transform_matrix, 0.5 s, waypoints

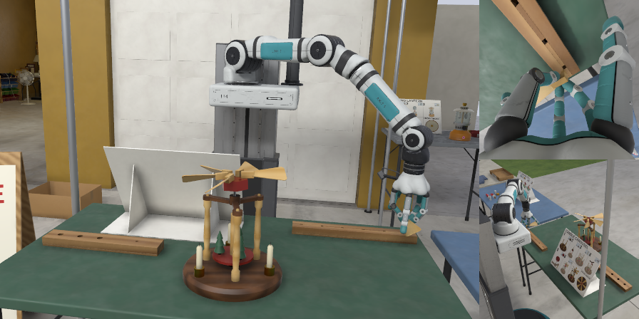R 418 573 78, -5 0 -100, -1 100 0, 9, tips 0 -12 146, 94 -30 143, 7 11 145, -7 11 146, -100 -32 140. Base. Camera 1734 235 529, -97 -14 -22, -15 99 3
matrix: -0.999 -0.007 -0.049 0.418 -0.007 1.000 0.004 0.573 0.049 0.005 -0.999 0.078; gripper: 0.009; thumb: 0.000 -0.012 0.146; index: 0.094 -0.030 0.143; middle: 0.007 0.011 0.145; ring: -0.007 0.011 0.146; little: -0.100 -0.032 0.140
base: 0.000 0.000 0.000

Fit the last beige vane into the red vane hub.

matrix: -0.991 -0.125 -0.043 0.470 -0.125 0.992 0.001 0.501 0.043 0.007 -0.999 0.174; gripper: 0.000; thumb: 0.000 0.003 0.137; middle: 0.002 0.000 0.139; ring: -0.002 -0.001 0.140
